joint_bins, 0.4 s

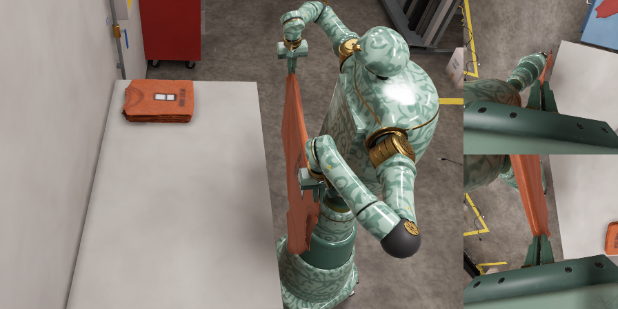R joints 74 82 -51 142 -121 140 -80, 224 -320 506, -14 0 -99, 99 -1 -14, 4. L joints 124 78 -104 141 160 -125 18, 230 299 508, -15 0 -99, 99 -1 -15, 5. Torso joints 549. Base. Camera 576 1066 1563, -7 -66 -75, -100 4 5

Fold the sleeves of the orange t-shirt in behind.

113 134 124 134 129 106 139 0 114 132 126 133 106 140 121 15 128 128 128 128
